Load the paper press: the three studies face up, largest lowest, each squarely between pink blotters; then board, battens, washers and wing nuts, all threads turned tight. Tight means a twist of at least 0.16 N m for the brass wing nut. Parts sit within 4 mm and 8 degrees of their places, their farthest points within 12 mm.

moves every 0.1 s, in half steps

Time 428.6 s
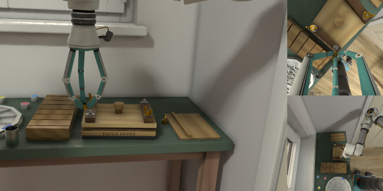C517 R466569448500600500531500405011t500488699i512507700m492506699e544484404

R509502509
R515504515t501508497i488492495m507496497
R517506517
R513508513
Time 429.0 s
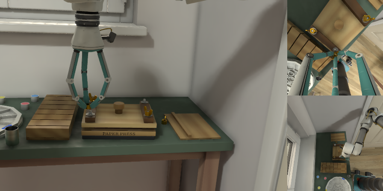C517 R468570450500600500531500405011t500488699i512507700m491506699e545483404

R506510506
R500512500
R498512498
R498510498
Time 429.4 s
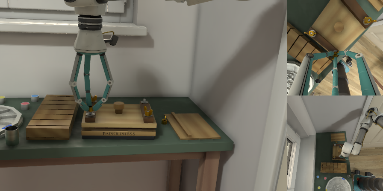C517 R469572451500600500531500405011t500488699i512507700m491506699e545484403

R498506498
R498504498500506500500
R498500498500518500500t501509497i488490494
R498500500500550500500t501508497i489491495
